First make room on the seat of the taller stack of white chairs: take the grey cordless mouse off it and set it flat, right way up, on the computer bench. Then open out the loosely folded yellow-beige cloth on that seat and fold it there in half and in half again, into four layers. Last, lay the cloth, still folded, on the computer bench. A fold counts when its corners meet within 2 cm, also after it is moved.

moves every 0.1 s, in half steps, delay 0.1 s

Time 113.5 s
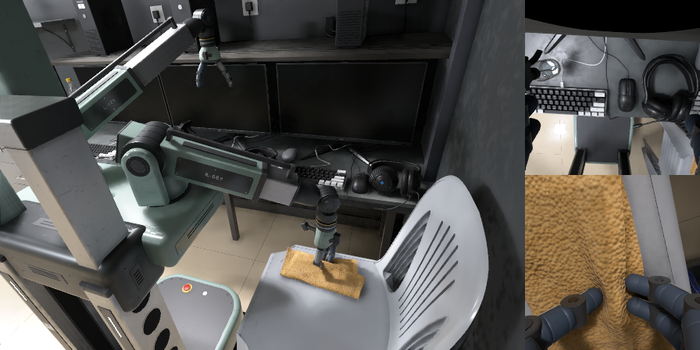C533 R533689405497600495557506582015t500485641i512517644m488518644e512618408 L442580558500600500594500466126t500575645i512426647m488426647e427528541

R505498509498500501500t500506499i500494499m500493499
R505498509t500505499i500494499m500494499
R505498509t500505499i500494499m500495499
R502498508499500503500t500506499i500494499m500495500
R502498508i500493498m500495499
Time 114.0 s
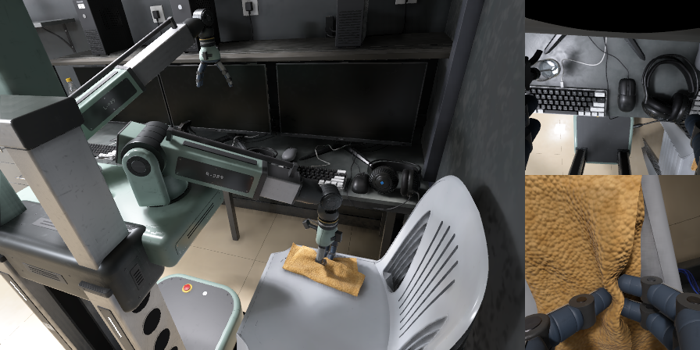C533 R535689407496600494557507582004t500491641i512512644m488511643e514618410 L442580558500600500594500466126t500575645i512426647m488426647e427528541

R504498507498500501500t500507498i500492498m500495499
R504498507498500501500t500508497m500494498
R504498507497500502500i500491498
R503498505i500491497m500494498
Rt500509497
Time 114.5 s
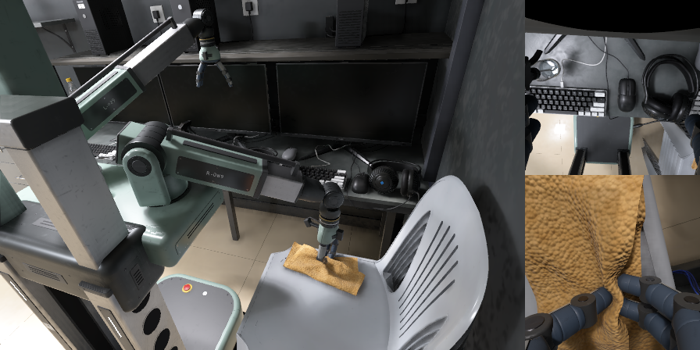C533 R536689408495600492557509582003t500491642i512512645m488510644e516619412 L442580558500600500594500466126t500575645i512426647m488426647e427528541

Rm500493498
Ri500491496
Rt500510496i500490497
hold
Rm500493497
Rt500511495i500489496m500492497
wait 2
R498498501498500501500t500509496i500490496m500493498
R498498501497500502500t500502499i500496498m500498500
R496498498498500501500t500495501i500502500m500504501
